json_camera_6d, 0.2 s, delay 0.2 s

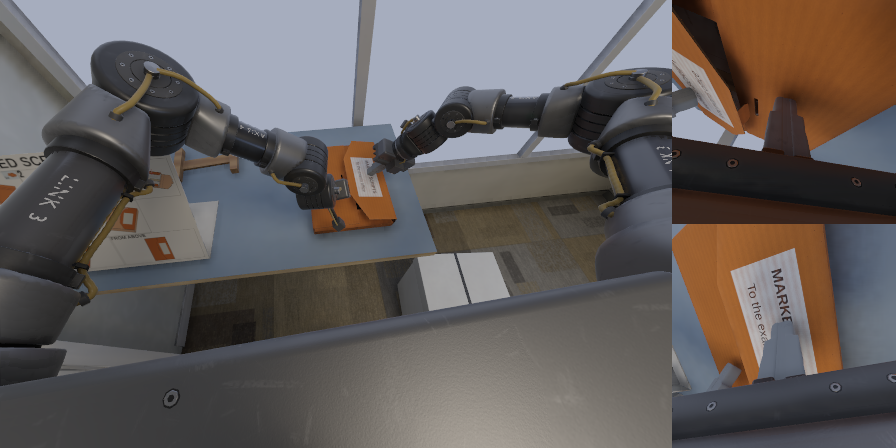R 108 -160 752, -51 26 82, 86 16 49, 0. L -9 -89 721, 15 -11 98, -97 19 17, 0. Base. Camera 623, 0 -51 -86
{"right": {"position": [0.108, -0.160, 0.752], "rotation": [0.004, -0.952, 0.305, 0.857, 0.160, 0.489], "gripper": 0.000}, "left": {"position": [-0.009, -0.089, 0.721], "rotation": [0.208, 0.975, 0.077, -0.967, 0.192, 0.170], "gripper": 0.000}, "base": [0.000, 0.000, 0.000]}

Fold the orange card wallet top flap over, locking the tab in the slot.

{"right": {"position": [0.103, -0.160, 0.752], "rotation": [0.004, -0.952, 0.307, 0.858, 0.161, 0.488], "gripper": 0.000}, "left": {"position": [-0.008, -0.086, 0.726], "rotation": [0.206, 0.976, 0.068, -0.967, 0.192, 0.168], "gripper": 0.000}, "base": [0.000, 0.000, 0.000]}
